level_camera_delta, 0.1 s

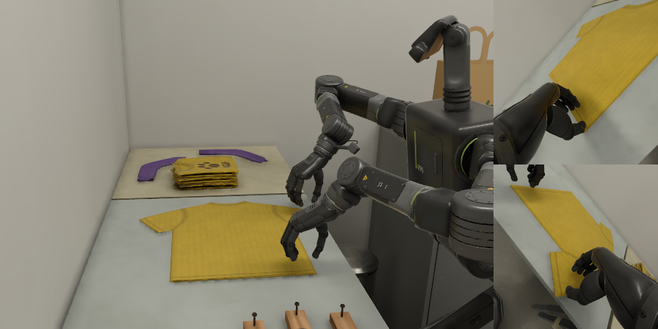R 181 540 1325, 0 100 0, -89 0 -45, 34, tips 15 23 124, 21 71 125, 4 73 125, -12 74 122, -28 76 109. L 141 541 1011, 0 100 0, 99 0 -15, 31, tips 15 -24 124, 21 -70 126, 4 -71 125, -12 -72 122, -28 -74 109. Base. Camera 587, 0 31 95, 100 -1 0

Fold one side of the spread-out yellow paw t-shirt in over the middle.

R502511497500500500504t500497500i500502500m500501500r500500500l500500500 L500511498500500500503t499502500i500498500m500501500r500500500l500500500 B500500500
